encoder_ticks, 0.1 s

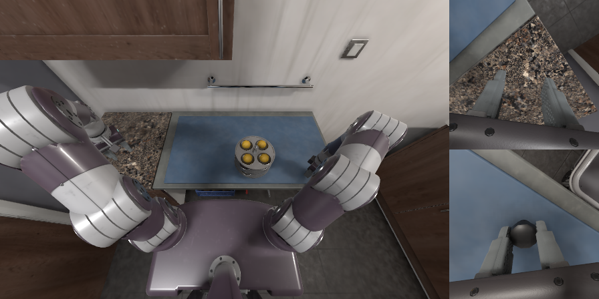R joints 44 35 35 87 0 22 -85, 342 -457 910, 0 0 -100, -67 74 0, 34. L joints 41 3 25 102 0 45 0, 333 426 1134, 6 5 -100, -67 74 0, 50. Torso joints 797. Base. Head 0 57. Camera 11 0 1659, 54 0 -84, 0 -100 0
2544,2451,2445,3042,2047,2300,1075,34,2518,2077,2336,3208,2052,2563,2052,50,797,0,0,2048,2049,2701

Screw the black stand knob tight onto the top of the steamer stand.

2543,2440,2444,3050,2047,2305,1077,24,2519,2078,2336,3208,2052,2563,2052,50,797,0,0,2048,2051,2701
